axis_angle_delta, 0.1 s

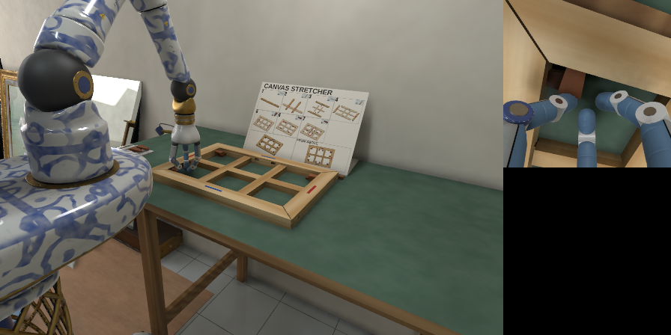R 434 67 27, -1 0 -100, 98 -22 -1, 15, tips 0 -20 146, 16 9 147, -7 4 147. Base. Camera -218 -581 404, 79 49 -38, 54 -84 3

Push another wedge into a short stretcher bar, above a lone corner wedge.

position: 0.1 -0.2 0.3; rotation: 0.66 -0.29 -0.69 0.1; gripper: 1.6; thumb: 0.0 -0.1 0.0; index: 0.0 0.0 0.0; middle: 0.0 0.0 0.0
base: 0.0 0.0 0.0
